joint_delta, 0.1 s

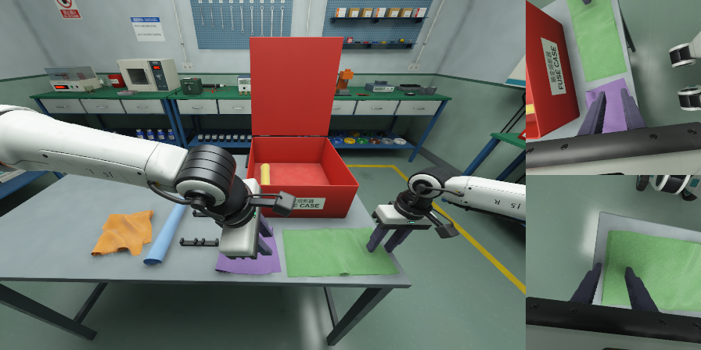R joints 95 62 -112 94 -87 71 -150, 467 -365 813, 0 4 -100, -2 100 4, 47. L joints 110 26 -104 122 -93 60 1, 395 -8 950, 24 -30 -92, -96 7 -27, 30. Torso joints 334. Base. Head 0 36. Camera 157 0 1318, 81 0 -59, 0 -100 0

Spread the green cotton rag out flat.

R498500499498500498498496 L500499500499501500499500 B500500500 E500501
